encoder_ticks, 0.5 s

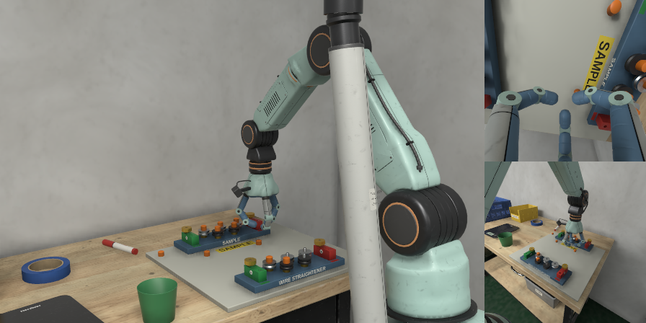R joints 2 21 102 0 49 17, 472 -13 71, -1 0 -100, 94 -33 -1, 25, tips 0 -20 132, 17 10 133, -18 10 132. Torso joints 271. Base. Camera -599 803 509, 80 -57 -19, -58 -81 -2
2066,2292,3209,2053,2605,2244,25,0,-20,132,17,10,133,-18,10,132,271,0,0,2048

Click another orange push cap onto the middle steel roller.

2078,2361,3147,2053,2594,2108,25,0,-21,132,17,9,133,-18,10,132,271,0,0,2048
